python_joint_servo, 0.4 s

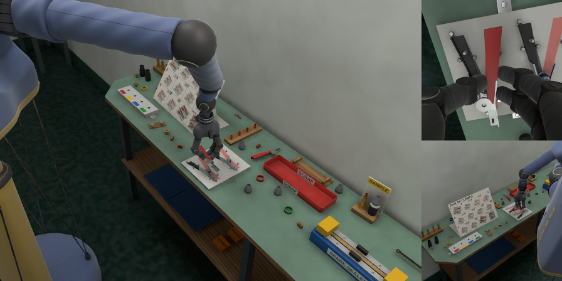R joints 73 104 -116 109 -47 -11 144, 290 -777 81, 2 -3 -100, 59 -81 3, 10, tips 0 -16 176, 15 16 178, -15 16 178. Torso joints 913. Base. Camera -939 -1015 1163, 77 14 -63, 20 -98 2
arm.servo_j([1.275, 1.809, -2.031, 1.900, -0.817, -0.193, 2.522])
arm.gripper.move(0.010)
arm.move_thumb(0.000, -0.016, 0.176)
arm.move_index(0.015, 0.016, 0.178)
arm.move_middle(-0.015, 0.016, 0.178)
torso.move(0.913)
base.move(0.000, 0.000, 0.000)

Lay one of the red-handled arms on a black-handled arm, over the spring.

arm.servo_j([1.270, 1.804, -2.040, 1.894, -0.798, -0.190, 2.515])
arm.gripper.move(0.000)
arm.move_thumb(0.000, -0.009, 0.173)
arm.move_index(0.015, 0.010, 0.176)
arm.move_middle(-0.015, 0.011, 0.176)
